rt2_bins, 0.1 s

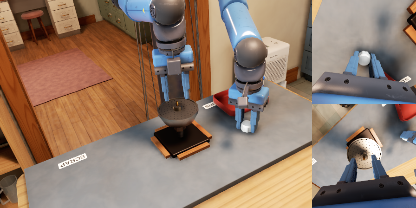R 611 -16 171, 0 0 -100, 0 100 0, 41. L 602 177 33, 0 0 -100, -59 -81 0, 30. Base. Camera 1269 -39 561, -85 -4 -53, 3 99 -13

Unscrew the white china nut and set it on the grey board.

0 128 129 128 128 128 128 145 128 128 128 128 128 128 130 128 128 128
